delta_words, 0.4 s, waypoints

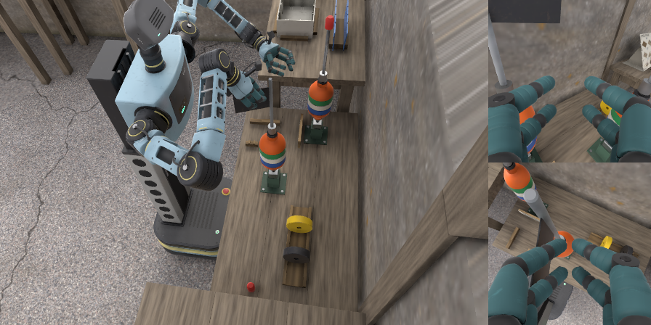R -30 920 851, 49 86 15, 29 -1 -96, 4, tips 19 -10 131, 19 10 131, -19 10 131, -19 -10 131. L 81 1064 1140, 62 18 -76, -76 -11 -65, 30, tips 19 23 131, 19 -23 131, -19 -23 131, -19 23 131. Base. Camera 2125, -7 83 55, 100 8 0

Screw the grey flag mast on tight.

R left 2 down 1 away 106 tipleft 1 open 1t500500501i500500500m500500500r500500500 L right 1 away 1 tipaway 0 open 1t500500500i500500500m500500499r500500500
